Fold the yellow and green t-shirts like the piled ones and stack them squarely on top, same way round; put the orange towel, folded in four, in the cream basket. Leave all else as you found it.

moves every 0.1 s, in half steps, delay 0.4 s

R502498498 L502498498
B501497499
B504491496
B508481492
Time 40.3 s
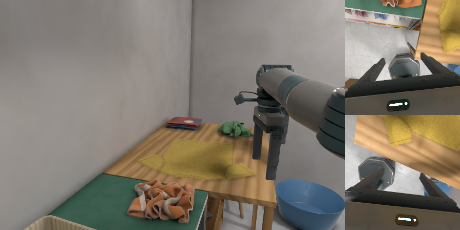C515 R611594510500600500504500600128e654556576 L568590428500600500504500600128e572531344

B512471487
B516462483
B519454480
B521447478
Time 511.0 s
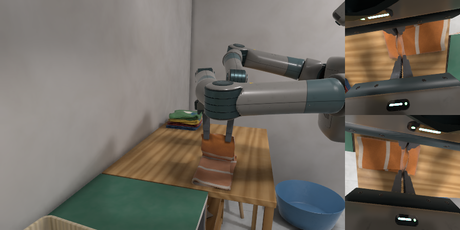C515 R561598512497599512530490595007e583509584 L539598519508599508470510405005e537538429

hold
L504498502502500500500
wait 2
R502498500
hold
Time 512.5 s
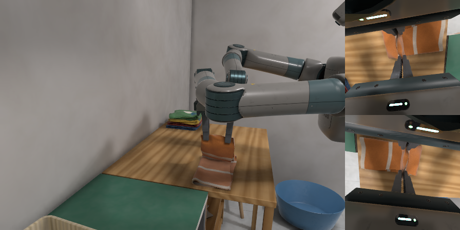C515 R560598508497599513530489595007e582510580 L538598514509599509470511405005e537538425

R480520422506500498500 L480520422506500498500
R480526422506500498500e487522403 L482526422506500498500
R480534424506500498500 L482532424506500496500
R480538426506500500500 L481538428506498496500
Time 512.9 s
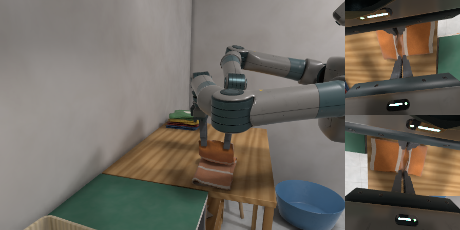C515 R556600494499598517530484594007e577512565 L534600501511599514471516406005e539541410

R481546432506500500500 L483546433506498498500
R485552439506500500500 L483552437506500498500
R488562447 L486562445506500500500
R489566455504500500500 L489566455
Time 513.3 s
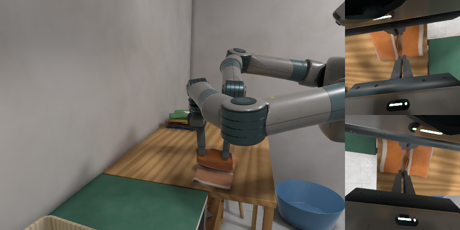C515 R552605482500598521530480593007e575515548 L531605489512598517471520406005e543544397

R492562469 L492562469
R495550482 L497552482502500500500
R499532492 L499532492
hold
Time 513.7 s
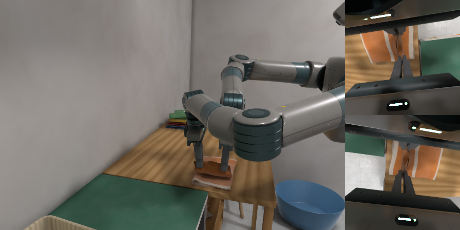C515 R549613472501597524530476593007e574522534 L528614478513597520471523407005e548548386

L502504500
hold
hold
hold
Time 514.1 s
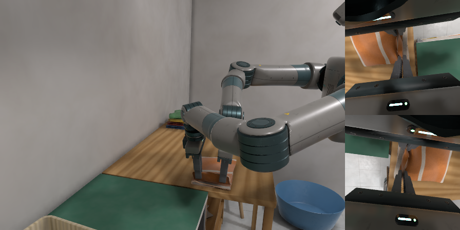C515 R548621468501597525530475592007e575529528 L527622475513597521471524407005e550553382

hold
hold
L504498504
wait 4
R505502508502502500500 L501500508502500500500
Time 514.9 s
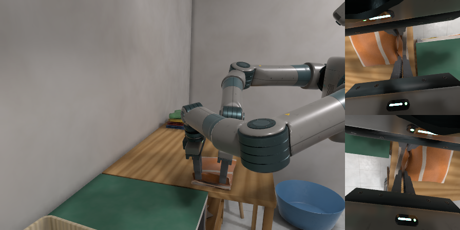C515 R548622468501597525530476592007e575529528 L527622475513597521471524407005e550553382

R507504515504502498500 L503502514504500500500
R507504515
hold
hold
L502500502
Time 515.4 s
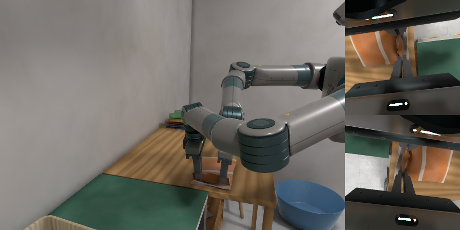C515 R548622469501597526530475592007e575529528 L527622476513597522471525407005e550553382

R504500502
hold
R502498496498500502521 L500498496498500500521
R497492484494500504500 L495494484494500502500
R492488471488498505500 L492490469490500503500
R489486463484498505500 L489486461486500505500
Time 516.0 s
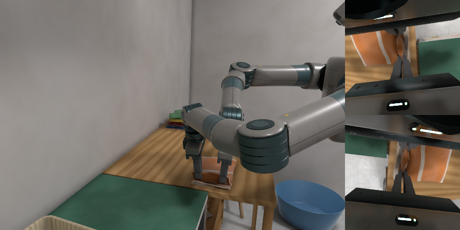C515 R549622470502596527530474592007e575530528 L527622477513597523471526408005e550554383

R491480463482498505500 L491480463483500507500
R494472471481500507500 L492472473481500507500
R497466482483500507500 L495466482481500507500
R503460488486500505500 L499460490486500505500e487468515
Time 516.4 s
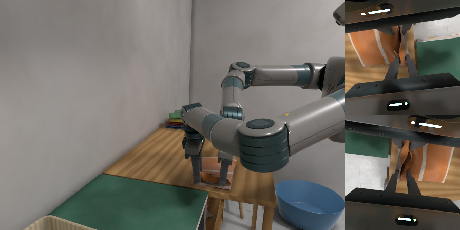C515 R548622468500597524530477592028e575529528 L526622475512597520471523407026e550553383

R505458492488500503500 L500458494488500503500
R506458494 L502458496492500503500
R506464496494500502500 L502464498494500502500
hold
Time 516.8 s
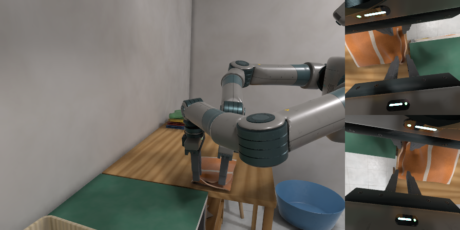C515 R547618463497599515530487594028e574528531 L525619470509599511471514405026e549550383

hold
hold
hold
R511486517 L503486512498502502534
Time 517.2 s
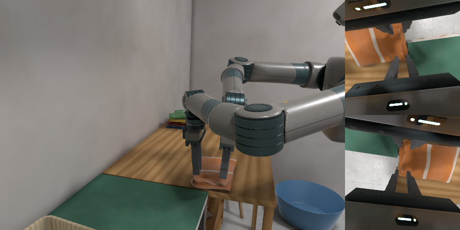C515 R547612462496599509530492595028e574524534 L524612469507600506471508405026e548545384

R521474534496502502500 L506474527
R537456561494506504500 L508458547496502504500
R550444580492508503500 L512446559494500504500
R557438597492508503500 L515444567492500505500
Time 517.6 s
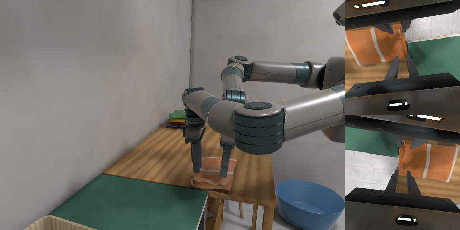C515 R547611462495600509530493595028e574523535 L524611469507600505471507405026e548544385

R560438603492508501500 L517446567492500505500
R560444609494510500500 L517458567
R560452613496510500500e531460623 L519472566494500504500
R561460617498512498500e537464623 L521484564496500504500
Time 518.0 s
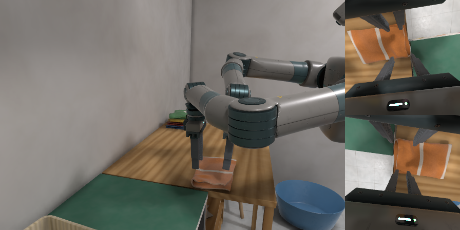C515 R552606469494600506533496594028e574518546 L525606474506600504470505405060e545542391

R561466619498510498500e543468622 L526492560496500504500
R561470623498512496500 L526496558498500504500
R559474625500510496500 L528498556498502504500
R557476625500512496500 L530498554498500504500
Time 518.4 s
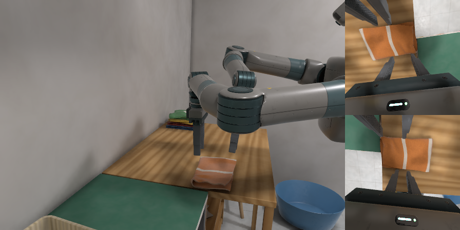C515 R561597486493600502537501593028e578511566 L527599485504600500470501405060e541538402

R557478625500510496500 L532498553498500504500
R557480625500512496500e577490622 L532498549498500504500
R555480627500512496500e585492619 L533498547498500504500
R553480626500512496500e595494620 L533498545
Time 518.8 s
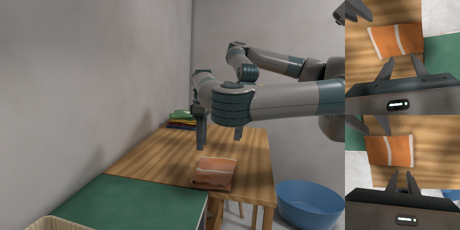C515 R570592505493600501543502590028e585506586 L531598494502600497469498405060e538537412

R551480626500512496500e603500618 L531498540498500504500
R549480626500512496500e610504611 L531500538
R545478626500512496500e616506605 L531502536498500502500
R545478626500514496500e625510602 L533506535496500502500
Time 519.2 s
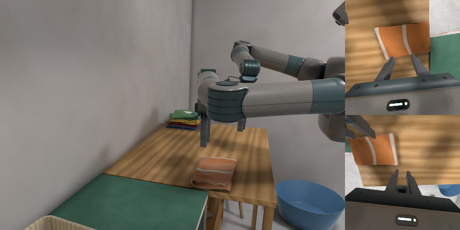C515 R578589525495600501548502587028e597504606 L536598503500600496469496405060e537537420

R543476626500514496500e629514594 L536510533
R543476626500514496500e634516586 L538516529496500502500
R543476626500514498500e637518575 L538520527496500502500
R545476626500516496500e635522564 L538524523
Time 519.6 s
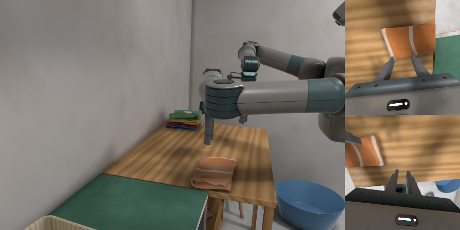C515 R585586543496600501553502585028e614504624 L540598509498600495469495405060e537537428

R543476622500516496500e630526554 L541526521496500502500
R536480605500514496500e609524540 L535524517
R528484580500510498500e584518526 L529520512
R518490550502506498500 L518512505498500500500
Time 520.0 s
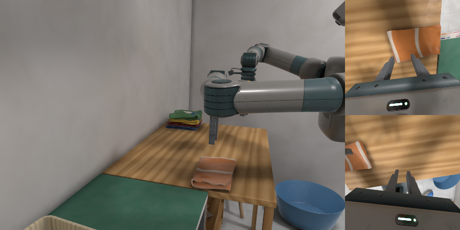C515 R592582566498600500560501580028e636506639 L546601514497600492470492405060e537538435

hold
hold
hold
hold
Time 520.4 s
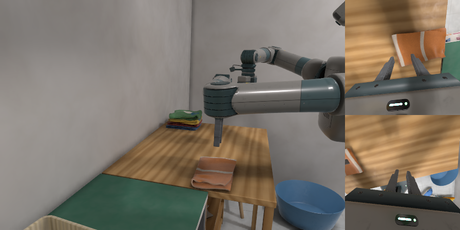C515 R598579584500600499567501575028e656510647 L552605518496599490470490405060e537540441

hold
hold
L500498496
R500496496 L500498494
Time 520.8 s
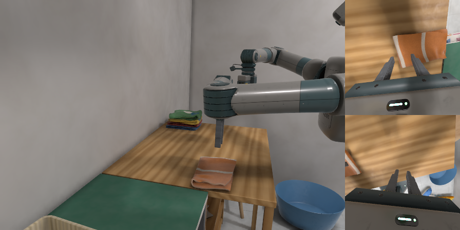C515 R599578588500600500567500574028e659510648 L553606518497599490470489405060e537541442

hold
L500498496
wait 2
L502510498
L502524498
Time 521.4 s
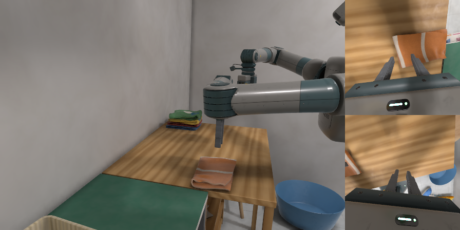C515 R599578587500600500567500574028e659510647 L553606518497599490470489405060e537541442

L502544496
L502558496500498500500
L500568496
L502570498498498502500
L502562498500498502500
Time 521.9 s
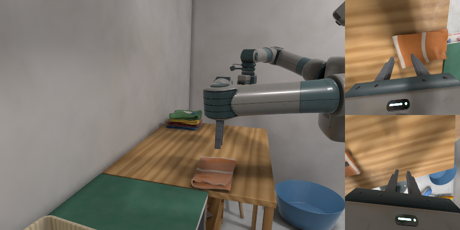C515 R599578587500600500567500574028e659510647 L553608518497599490470489405060e538542441

L502550498
L500530498
hold
hold
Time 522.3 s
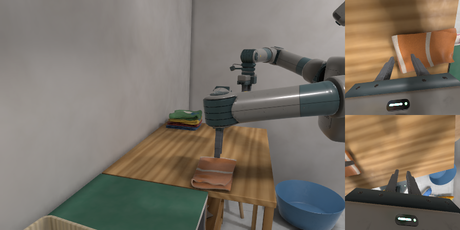C515 R599578587500600500567500574028e659510647 L553619518497599489471488405060e538548441

hold
hold
hold
L502502496
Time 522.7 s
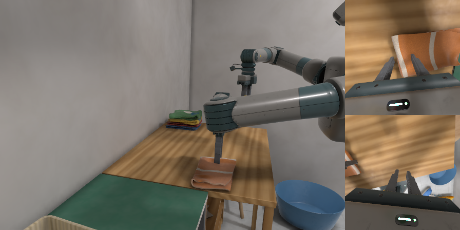C515 R599578587500600500567500574028e659510647 L553624518496599489471488405060e539552442

L502504496
hold
L500504498
L500506498
L500506498
hold
L500502496
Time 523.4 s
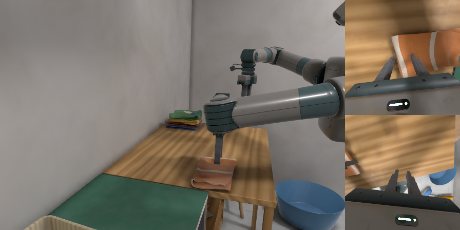C515 R599578587500600500567500574028e659510647 L553625518496599489471488405060e539552441

L500502496
L500504496
hold
hold
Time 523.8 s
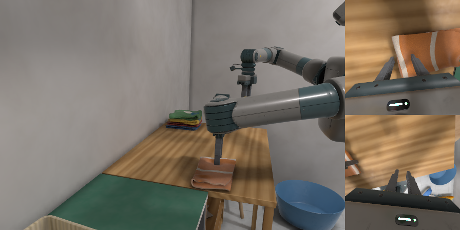C515 R599578587500600500567500574028e659510647 L553626518496599489471488405060e539553441

L502502498
L502504498
hold
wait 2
L501502492498500500482
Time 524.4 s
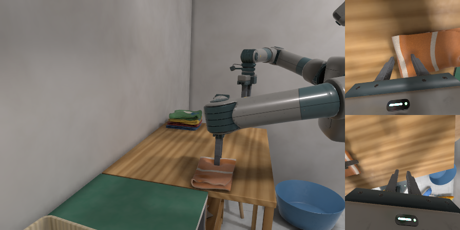C515 R599578587500600500567500574028e659510647 L553626518496599489471488405060e539553441

L497502484496500502500
L495502482
hold
L499502490498500500500
R500498496
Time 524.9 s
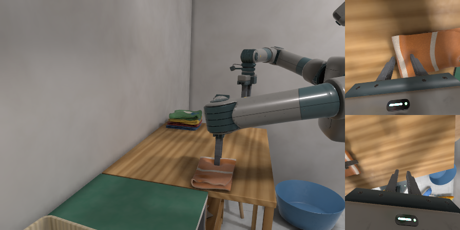C515 R599578587500600500567500574028e659510647 L553626517496599488471488405054e539553442

hold
hold
hold
L499504492500500500490
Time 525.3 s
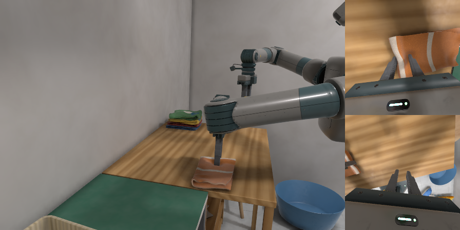C515 R599578587500600500567500574028e659510647 L552626516495599486471486405042e539553441

L497504486496500502490
L497502482496498502490
L497502486496498502490
L499502490498500500490
L500504494500500500490
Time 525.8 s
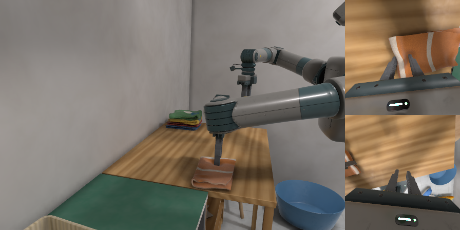C515 R599578587500600500567500574028e658510647 L552626515495599486471485405036e539552441

hold
L502504498
hold
hold
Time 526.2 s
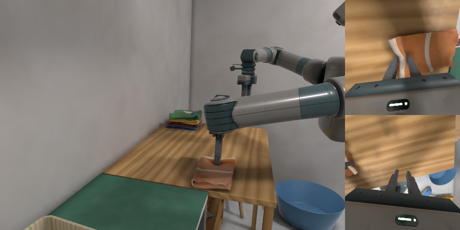C515 R599578587500600500567500574028e658510647 L551626514495599484472483406032e539552441

hold
L502504498500500498503
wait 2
L502504496502500500497
hold
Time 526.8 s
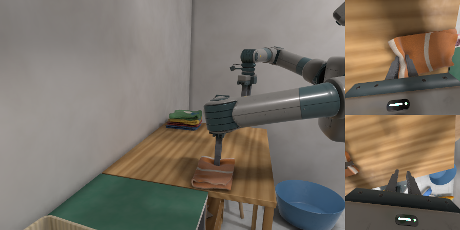C515 R599578587500600500567500574028e658510647 L551626513494598483472482406023e539552441

L502504496502500500490
L502504498
L502504500500500500507
hold
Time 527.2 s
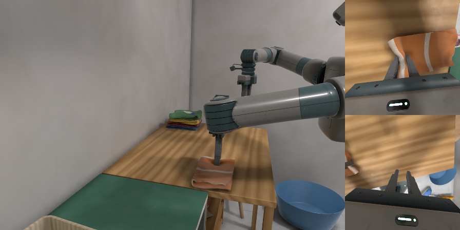C515 R599578587500600500567500574028e658510647 L551626513495598483472482406025e539552441

hold
L500504496502500500497
L500504496502500498490
L501504492502500498490
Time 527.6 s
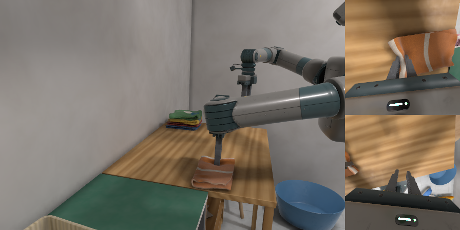C515 R599578587500600500567500574028e658510647 L551626513495598484472483406018e539552441

L499504488500500498491
L499504486500500500491
L499506488500500500492
L499506490500500500493
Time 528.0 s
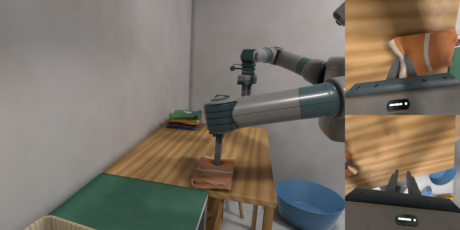C515 R599578587500600500567500574028e658510647 L551626513494598483472482406019e539552441

L499508492500500500493
L500508494500500500494
R500498498
hold
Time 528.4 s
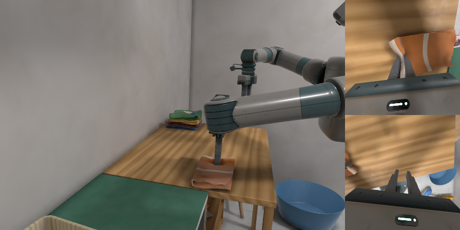C515 R599578587500600500567500574028e658510647 L551625512495599484472483406013e539552440

L500508494
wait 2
L500490494500502500500
L499476492500502498500
L499454488502502498500
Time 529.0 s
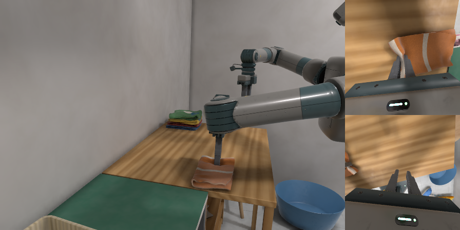C515 R599578587500600500567500574028e658510647 L551625512495599484472483406013e539552439

L497434484504502496500
L496418478506502498500
L494412471504502498500
L491416465504502498500
L489418459504502498500
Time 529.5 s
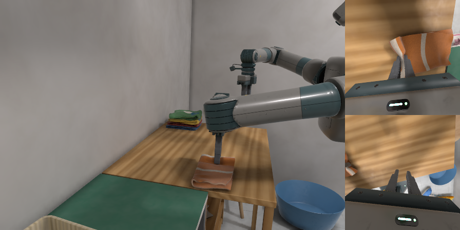C515 R599578587500600500567500574028e658510647 L551623511495599484471484406012e538550438

L486422453
L486424449504500498500e499438440
L484426447504500498500e503424440
L484428445504502498500e505430436
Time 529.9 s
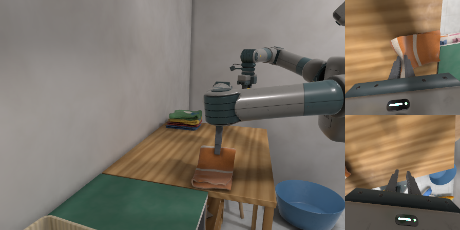C515 R599578587500600500567500574028e659510647 L550611508496599487470486406012e537543432

L484428443504504496500e509446436
L484430443504504496500e511458437
L484428445504506496500
L484426447504508498500
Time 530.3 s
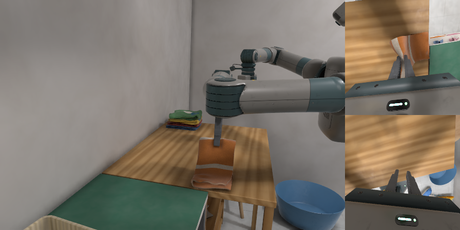C515 R599578587500600500567500574028e659510647 L547598500496599490470489405012e537534423

L482424452504516498500
L477422458504522498500
L472426468504528498500e515454461
L470430474504532498500e515450465
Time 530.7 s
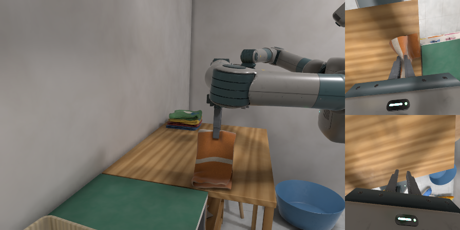C515 R599578587500600500567500574028e659511647 L544586491498600492468492406012e538525412

L469438480504534500500e514452475
L467444485504536500500
L467452489504536500500
L464456493502536500500
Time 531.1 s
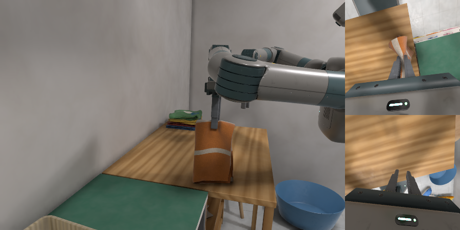C515 R599578587500600500567500574028e659511647 L541574485498600495459494409012e541519404

L464460497502536500500e504476500
L462462501502536502500e506466502
L462466503502538502500e506468504
L460468503502538502500e504478506
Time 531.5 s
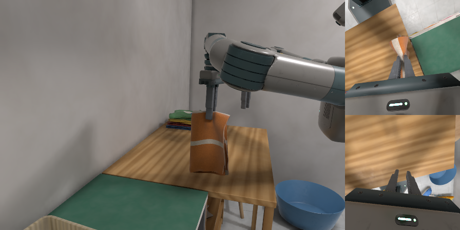C515 R599578587500600500567500574028e659510647 L536566482497600497444496417012e543513400

L458470503502536502500
L456470505502536502500
L456472505502536502500
L455474507500536502500
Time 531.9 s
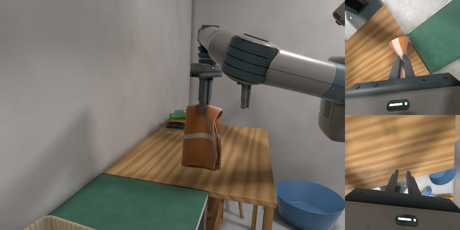C515 R599578587500600500567500574028e659510647 L529559482497600499427497431012e544508400

L455476507500536502500e498486520
L456478505500536502500e500476520
L456480505500536502500e500478520
L456480503500536502500e498486520
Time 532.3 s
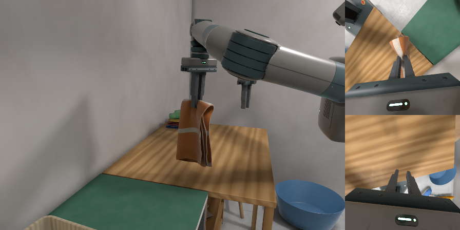C515 R599578587500600500567500574028e659510647 L522555483496600500415497447012e544506402

L454482500500536502500e496494522
L454482500500536504500
L454484498500536504500
L454484498500536504500
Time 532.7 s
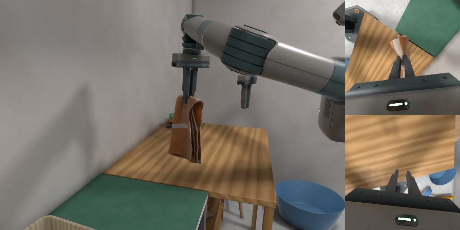C515 R599578587500600500567500574028e659510647 L514551484496600501407496465012e544503405

L454484497498536502500
L454484495498536502500
L452486492498536502500
L452486492498536504500
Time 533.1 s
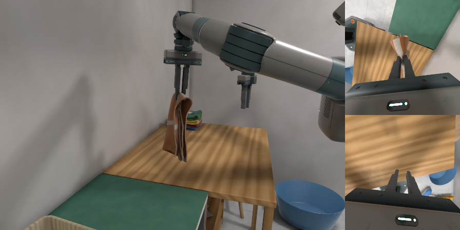C515 R599578587500600500567500574028e659510647 L507549484495600501402495483012e543502408

L450488492498536504500
L451488490498536504500
L451490490500536502500
L453492490500534502500
